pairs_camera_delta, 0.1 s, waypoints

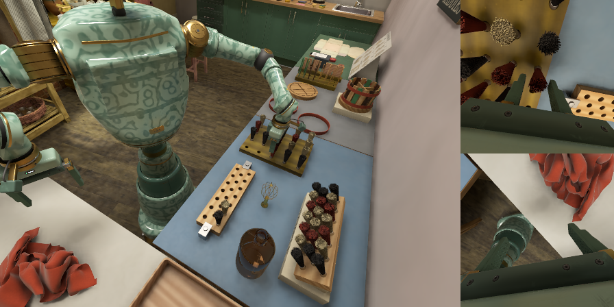R -477 101 560, -6 69 72, -82 38 -43, 110. L 193 -31 911, -6 70 72, -48 61 -63, 42. Base. Camera 710, 6 -69 -72

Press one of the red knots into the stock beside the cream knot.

R: position x=+0 y=+0 z=+0 rotation rx=+0.2 ry=-0.2 rz=+0.3 | L: position x=+0 y=+0 z=+0 rotation rx=+0.3 ry=-0.3 rz=-0.2 | base forward=+0 left=+0 turn_left=-0.1
